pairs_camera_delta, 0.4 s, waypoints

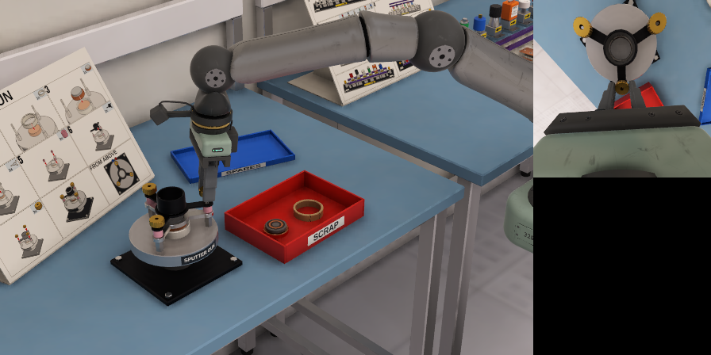R -103 21 1532, -8 87 49, -27 -49 83, 24. Base. Camera 1810, -2 -86 -51

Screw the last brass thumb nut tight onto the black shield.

position x=+0 y=+9 z=+5 rotation rx=+0.1 ry=+3.4 rz=+2.0 grip=-24 | base forward=+0 left=+0 turn_left=+0.0
